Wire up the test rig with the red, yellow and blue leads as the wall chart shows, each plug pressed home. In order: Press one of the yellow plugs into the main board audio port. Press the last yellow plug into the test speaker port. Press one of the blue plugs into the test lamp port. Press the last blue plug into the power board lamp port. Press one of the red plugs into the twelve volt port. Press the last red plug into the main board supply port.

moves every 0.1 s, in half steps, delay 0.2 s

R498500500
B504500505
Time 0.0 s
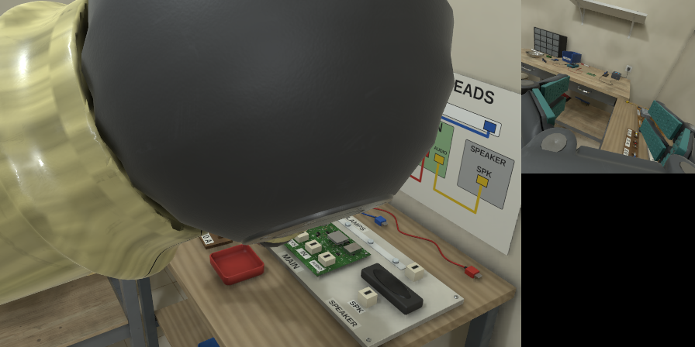C528 R463592429433508574574501567112e500513293

B514500519
B527501536
R503504512 B538502550
R499504513 B544502558
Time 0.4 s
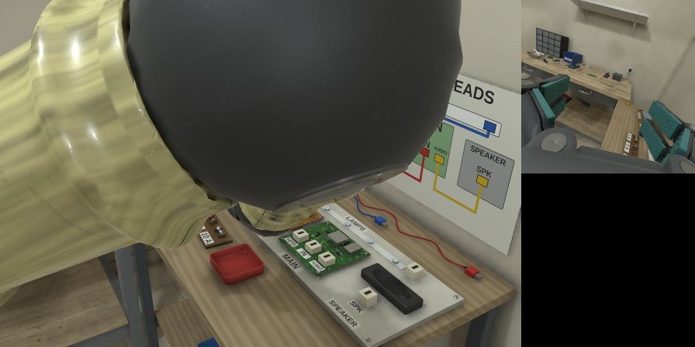C528 R462591437430508571571501570112e503513299

B547503561
B545502559
B540502550
B530501540
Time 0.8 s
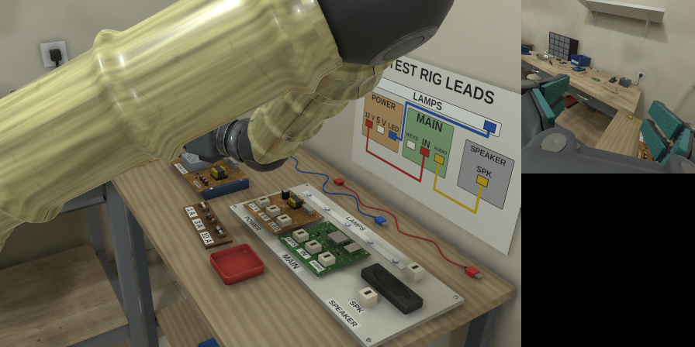C528 R453592476418508557557501582112e518513344

R499496496 B517501522
hold
R500494490
hold
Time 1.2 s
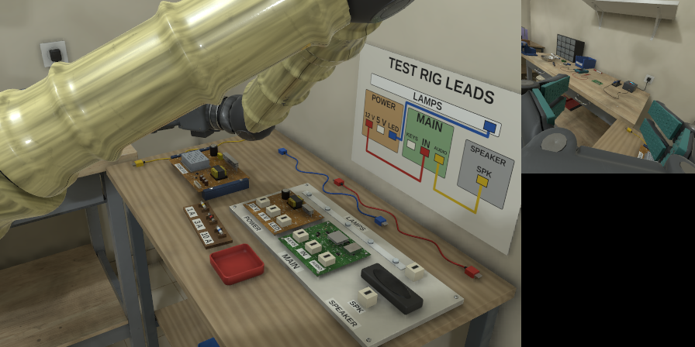C528 R446592496413508549549502587112e524512376

hold
hold
hold
hold
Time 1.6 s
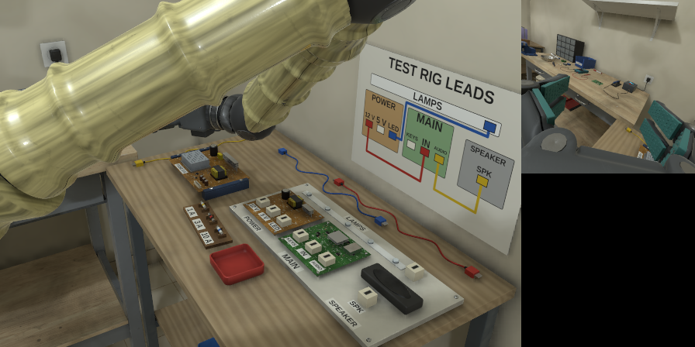C528 R447592495413508549549502587112e524513376

R498500500
hold
hold
R497504505494504491495
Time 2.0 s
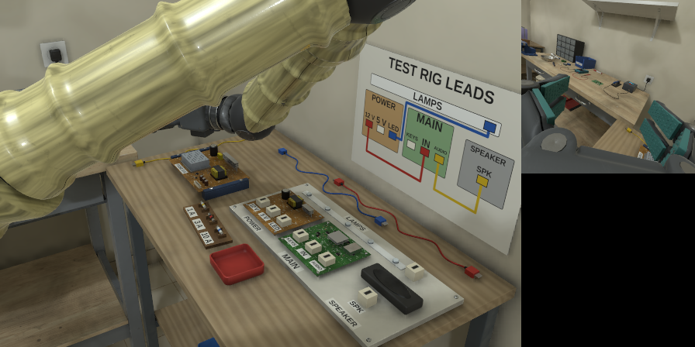C528 R447592495413508549549501587112e524513376

R495510514484508483484
R491516523475514473500
R489522531469520462487
R488524536463528457500
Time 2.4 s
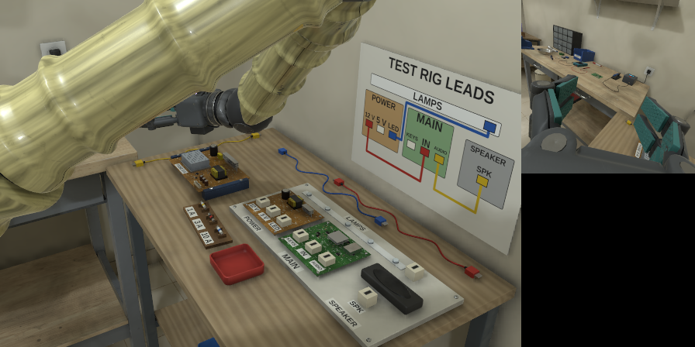C528 R446594497417519552553504585095e521508377

R488528538462534453484e399392550
R490528537466538452500e395406553
R494526536471540453485e385414564
R492528537476542458500
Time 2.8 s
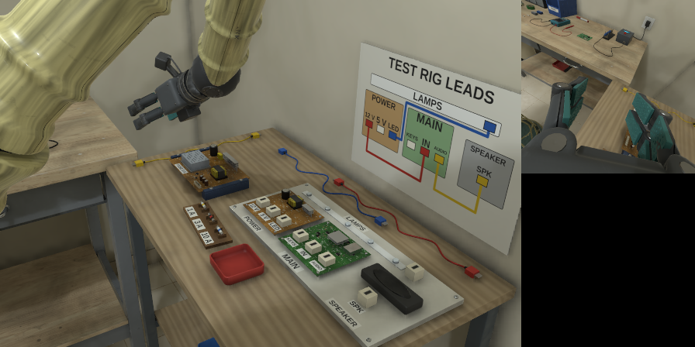C528 R444600505441557557572505570069e503485387

R487524542481544463488
R486528546483548469500
R483532557486554476495
R477534569491560490500
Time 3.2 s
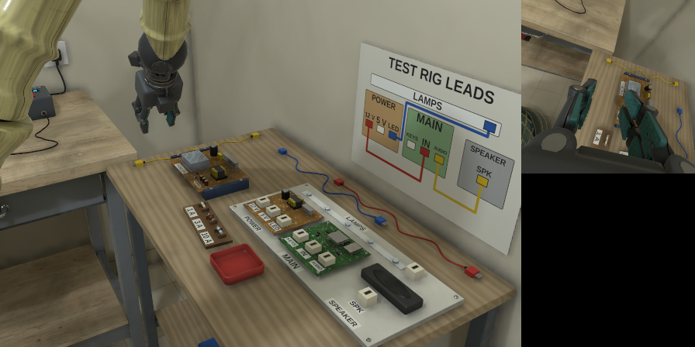C528 R442606513480579557590492543046e479470403

R474538576499562504500
R475536578502558518500
R475534578505552532500
R471530577501550539500
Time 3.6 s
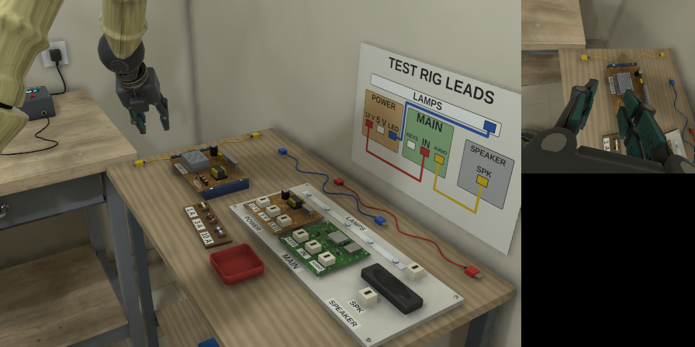C528 R437614528508583555600490501042e465472424

R472528574492546543500e531564552
R474524566483540543500e569588541
R482522554475534541500e592608534
R486520546466528541500e584614534
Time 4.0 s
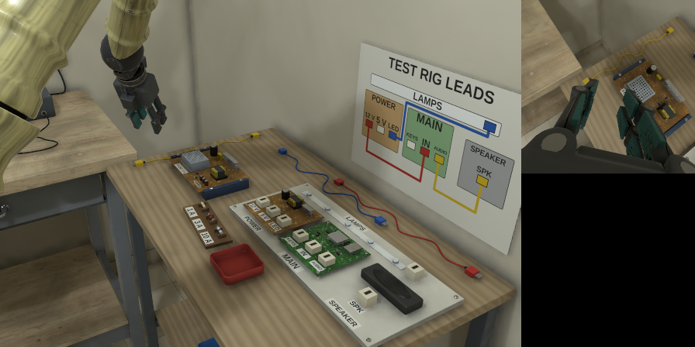C528 R431620545503587548592517465042e469485438

R481518543460524542500
R478514540454522541500
R482512537449520538500
R485512534447518537500
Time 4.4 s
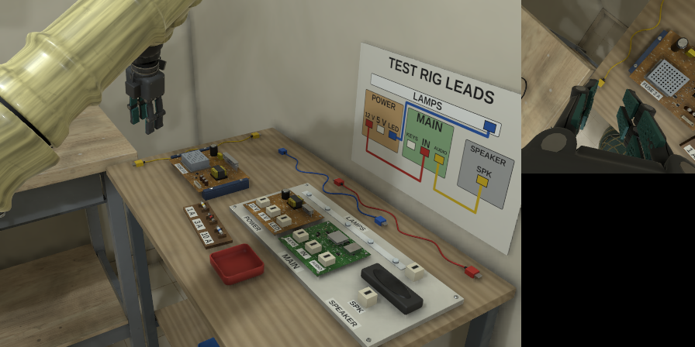C528 R428624555483596524574528439042e486510447

R485516532445518535500
R483522531444518534500
R481538531443516530500
R481554525452512523500
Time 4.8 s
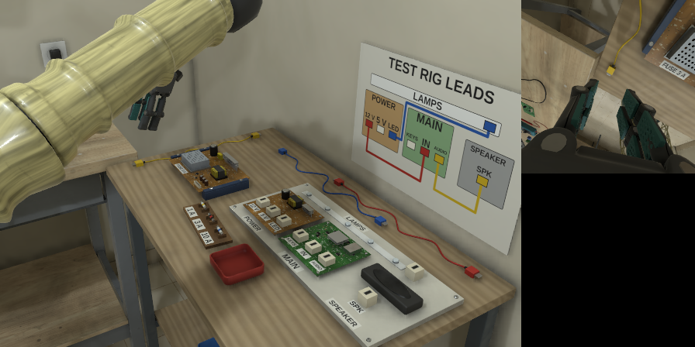C528 R425627562458590488557516420042e487534460

R484568510474506512500e472600539
R489566498492502502500e503584512
R495548495e509558502
R497528497500500500500e506532499
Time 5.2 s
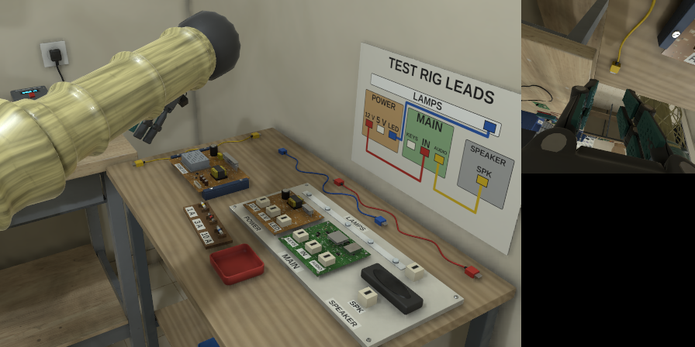C528 R422639566444576468550500414042e478557472

hold
hold
hold
R500500500
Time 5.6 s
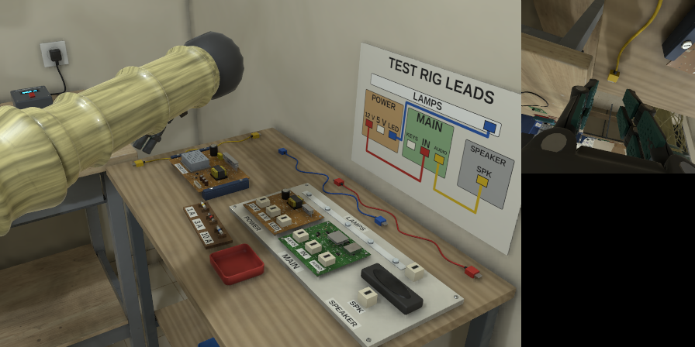C528 R421644566444576467550500414042e479566473

R498504500500500500495
R493512496500502500500
R488520493500502500492e509518494
R488526493
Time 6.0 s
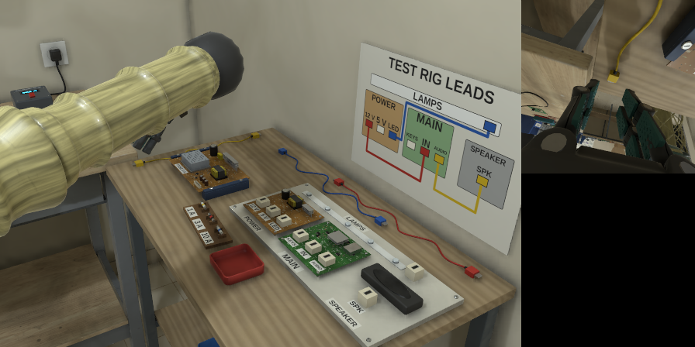C528 R421645566444576468550500413036e479566473

R488528494500502500500
R488526494
R493520496
R497514497
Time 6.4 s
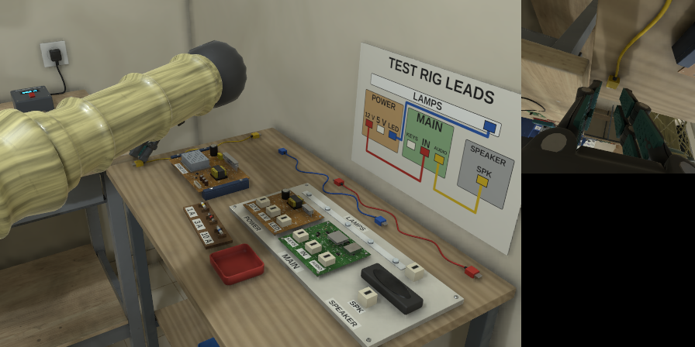C528 R418651564444576468549500413032e480569472

R498508499
R498504500
R498500500500500500468
hold
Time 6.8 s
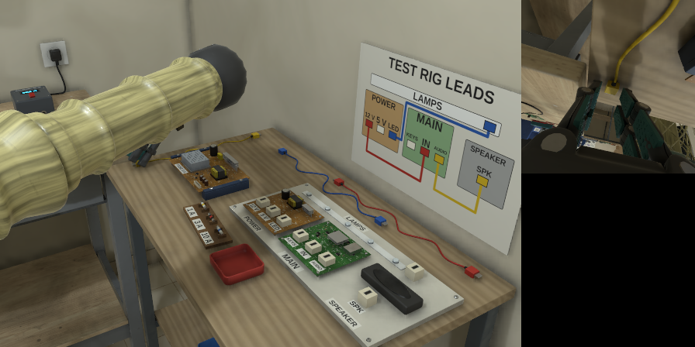C528 R418653564444576469549500413031e480571472

hold
hold
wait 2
R500480500
R502456500501500498500
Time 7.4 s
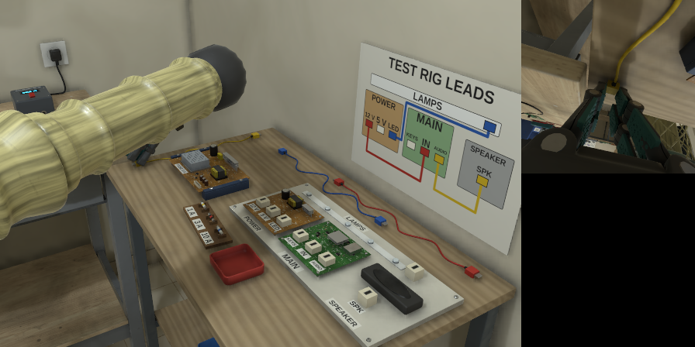C528 R418653564444576469549500413017e480571472

R505428497507498494500
R513408493514498491500
R528412487531496483500
R541426480547494473500
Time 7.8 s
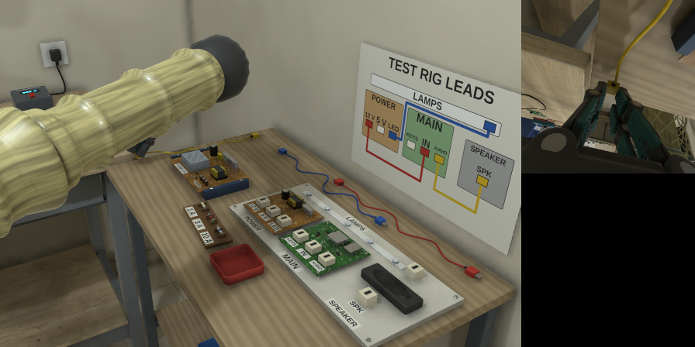C528 R418645564445578470549501413017e482565471

R548440477552492467500
R550448478553492463500
R551454480553490461500
R552454478550490460500
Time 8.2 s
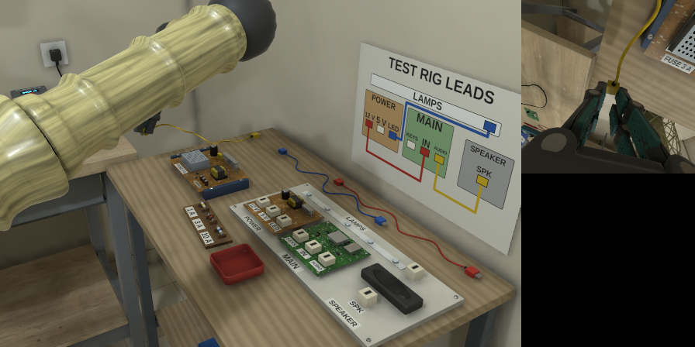C528 R426628560462593495555518418017e494542457

R559456470548488458500
R566458464543486457500e509408426
R576462458535484457500
R587468451527480459500
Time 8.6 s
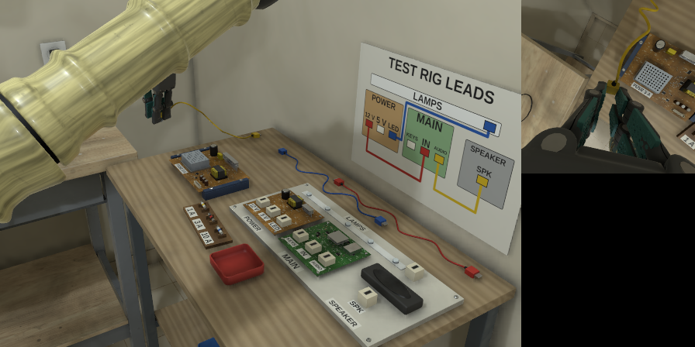C528 R438618555490594531568529433017e499519440

R596476445518478461500
R601482440508478463500
R604490435498478466500
R603496433491478469500
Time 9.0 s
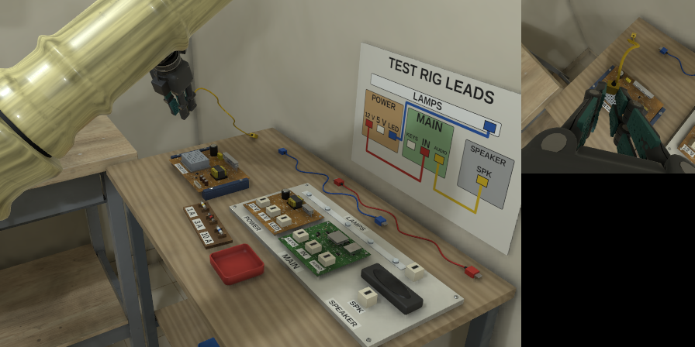C528 R456611544511585552585519451017e504506423

R600502427486478475500
R597506424482478477500
R590510418477476481500
R584514413474474486500
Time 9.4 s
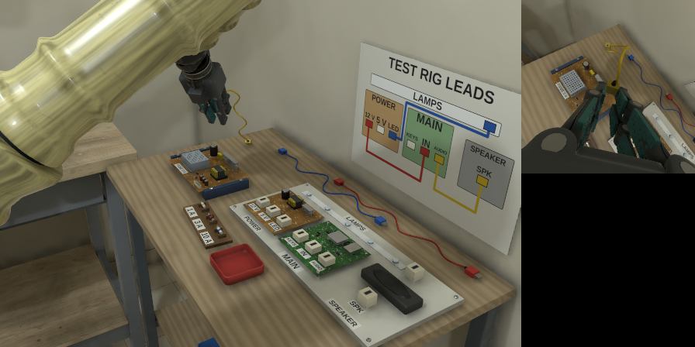C528 R478610529520583552594497467017e512503404

R579518408473474490500
R574522405472472492500
R570526402470472497500
R563528401469472499500e532542417
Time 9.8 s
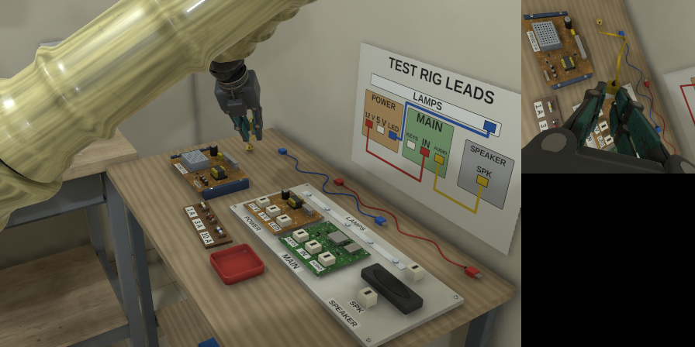C528 R497613509521588543598483489017e518505385

R558528398467470501500
R558530396466470506500
R558532396469470507500
R556536399469470509500
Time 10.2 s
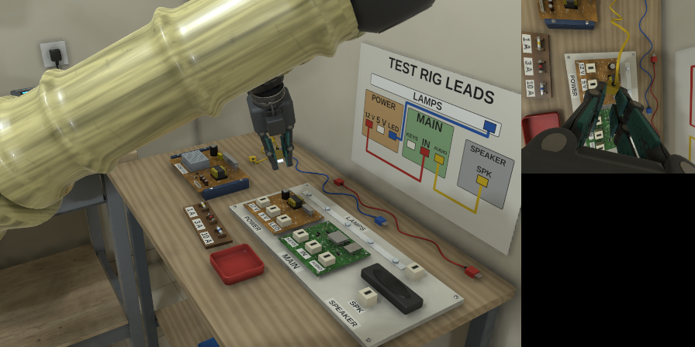C528 R511619487514595527597481515017e525514365

R555542399471472509500
R550548406473474508500
R536556432481482506500
R522558462489490505500
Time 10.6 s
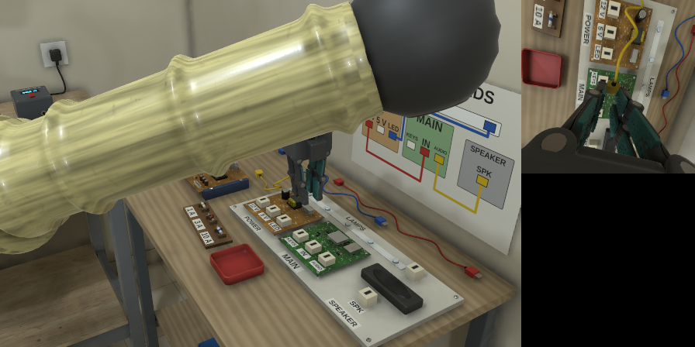C528 R523627465504599509591493540017e530527348

R510546481
R503528493
R499512496
hold
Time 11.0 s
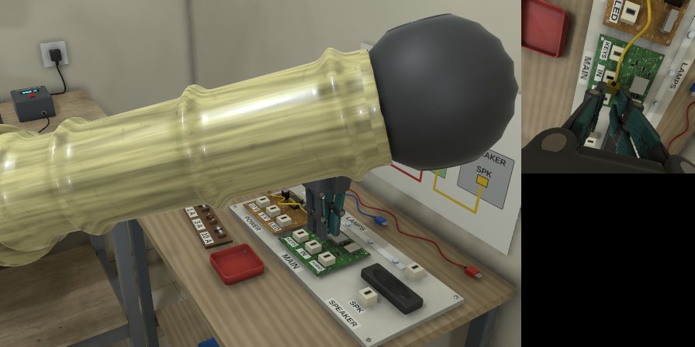C528 R529639455500600500587500549017e532534344

hold
hold
hold
hold
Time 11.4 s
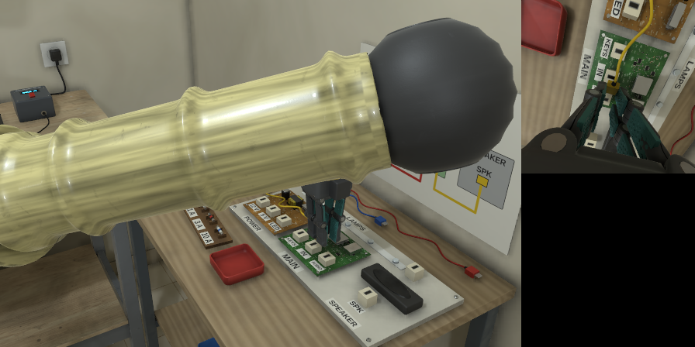C528 R529641454500600500587500549017e532534344

R497496503
hold
hold
hold
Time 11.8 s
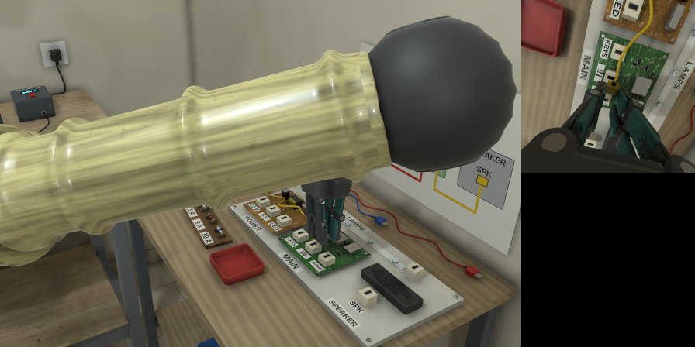C528 R529640455500600500587500549017e532534345

R499502496500500500508
R499508494
R500514492
R500518492
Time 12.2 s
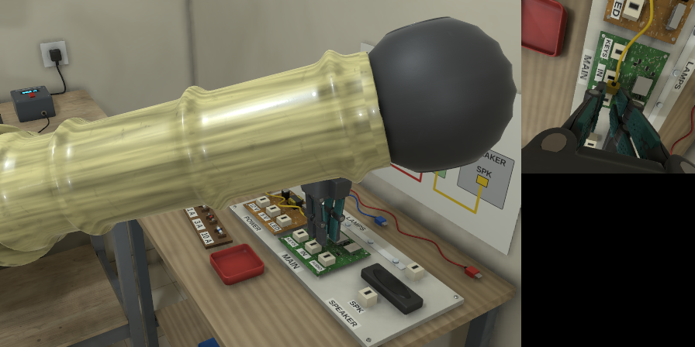C528 R529641454500600500587500549017e532534344

R499518496
R500516498
R500514498
R500510498
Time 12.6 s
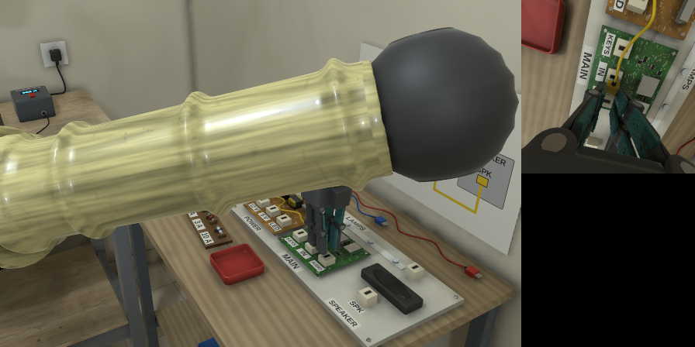C528 R529645453500600500587500549017e533536344

R501504496
R501500496
R502496491
R504492489
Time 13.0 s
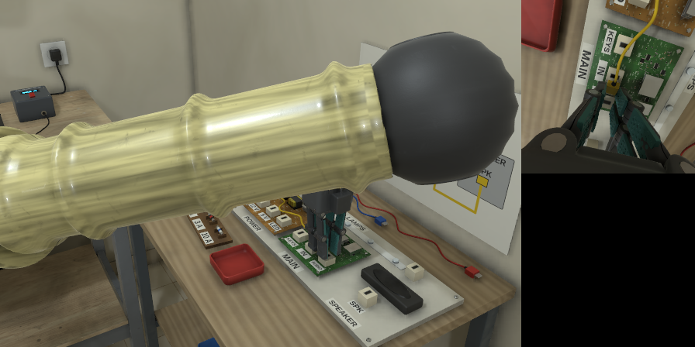C528 R529647452500600500587500549017e533537344

R506492488
R506492488
R506494488
R506496488
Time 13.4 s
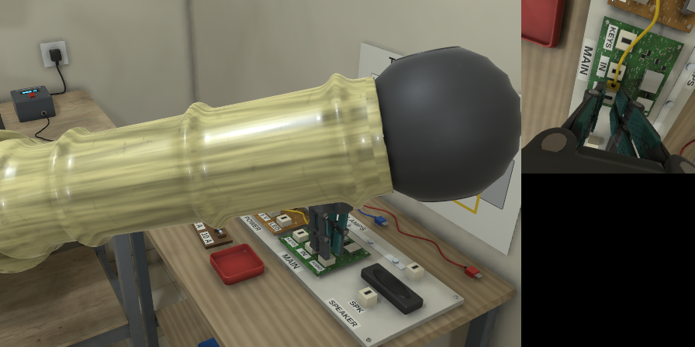C528 R530646451499600501587500549018e533539341

R504498491
R503500493
R501498496
R500496498498500499490
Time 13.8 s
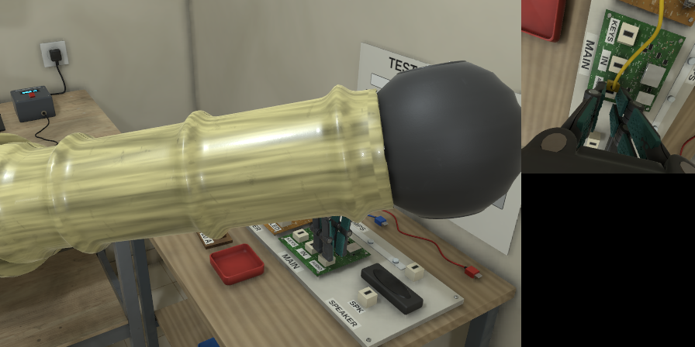C528 R531645449499600501587500549018e533540338

R498490500
R498484500
R501484496e500510482
R504490489e500522475
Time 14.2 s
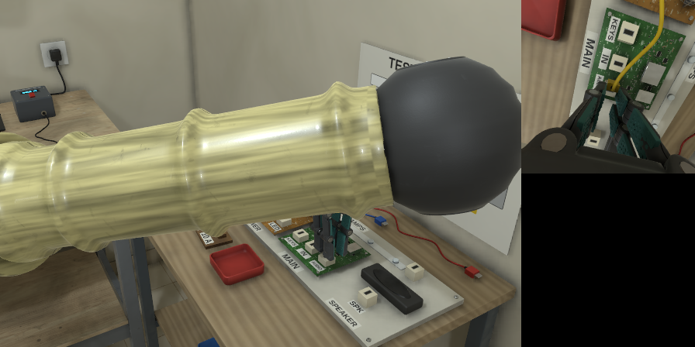C528 R532644448500600500587500549017e533540338

R507496486e499516478
R507498488500500500500e498510484
R503500493
hold
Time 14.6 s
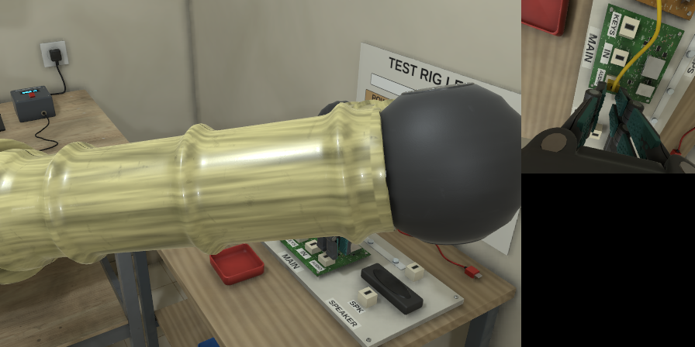C528 R533642446500600500587500549016e532543333

hold
hold
hold
R500500500
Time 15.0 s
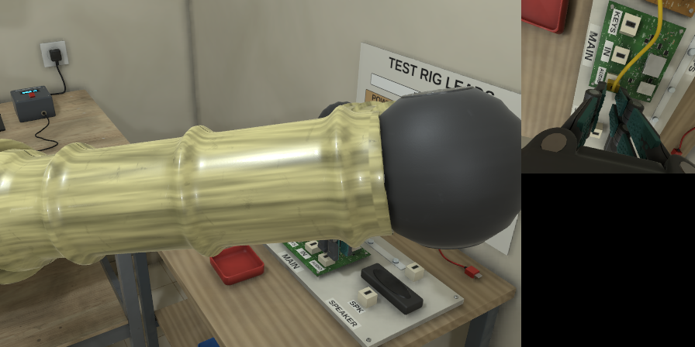C528 R533642446500600500587500549016e532543333

R500502500498500499500
R500502500
R498502500
R498506500
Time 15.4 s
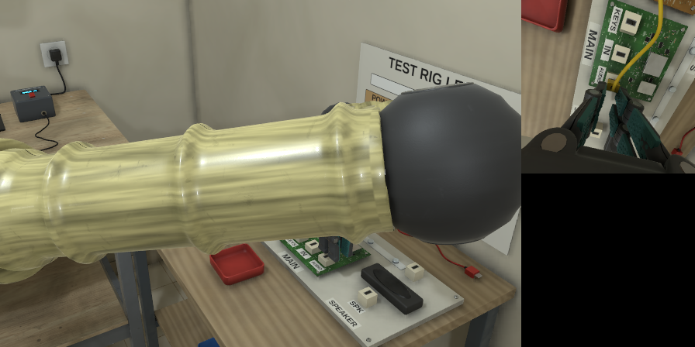C528 R533643445500600499587500549016e532543333

R500508500
R500510500
R498514500
R498518500
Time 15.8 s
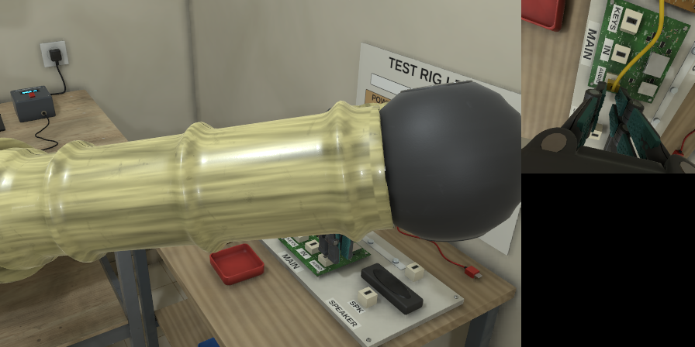C528 R534644446500600499587500549016e533543334

R498522500
R498524500
R500520500
R500520498
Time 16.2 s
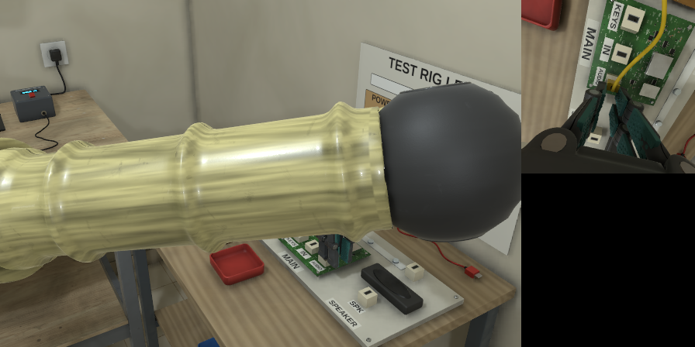C528 R533646446501600499587500549017e533543335

hold
hold
R500514498
R500508498
